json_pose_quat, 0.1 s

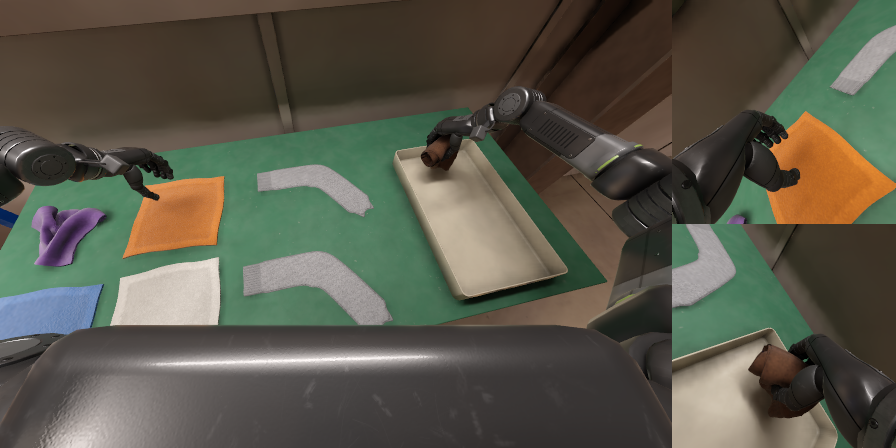R 580 -307 914, 0 0 -100, 74 67 0, 24, tips 15 26 124, 21 65 125, 4 65 126, -12 60 122, -27 62 109. L 420 439 962, 0 0 -100, -99 10 0, 50, tips 15 -14 124, 21 -79 125, 4 -79 125, -13 -80 122, -28 -82 109. Base. Head 0 60. Camera 65 0 1406, 48 0 -88, 0 -100 0
{"right": {"position": [0.580, -0.307, 0.914], "rotation": [0.001, -0.407, -0.914, 0.001], "gripper": 0.024, "thumb": [0.015, 0.026, 0.124], "index": [0.021, 0.065, 0.125], "middle": [0.004, 0.065, 0.126], "ring": [-0.012, 0.060, 0.122], "little": [-0.027, 0.062, 0.109]}, "left": {"position": [0.420, 0.439, 0.962], "rotation": [0.000, 0.670, -0.742, 0.000], "gripper": 0.050, "thumb": [0.015, -0.014, 0.124], "index": [0.021, -0.079, 0.125], "middle": [0.004, -0.079, 0.125], "ring": [-0.013, -0.080, 0.122], "little": [-0.028, -0.082, 0.109]}, "base": [0.000, 0.000, 0.000], "head": [0.000, 1.051]}

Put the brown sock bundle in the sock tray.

{"right": {"position": [0.582, -0.309, 0.907], "rotation": [0.001, -0.415, -0.910, 0.003], "gripper": 0.022, "thumb": [0.015, 0.027, 0.125], "ring": [-0.012, 0.059, 0.122]}, "left": {"position": [0.420, 0.439, 0.963]}}
